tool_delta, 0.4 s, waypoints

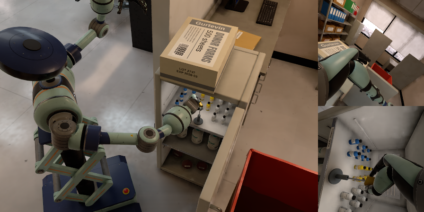R 228 1186 1085, 66 71 26, -38 1 92, 15, tips 15 26 124, 15 68 125, 6 43 69, -10 41 62. L -125 618 1153, 23 38 -89, -97 1 -25, 96, tips 15 12 123, 21 -106 124, 4 -106 125, -13 -107 122. Camera 2038, -1 74 68, 100 1 0

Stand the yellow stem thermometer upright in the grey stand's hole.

R513503517502503498485t500503499i500497499m500500500r500500500 L500500500
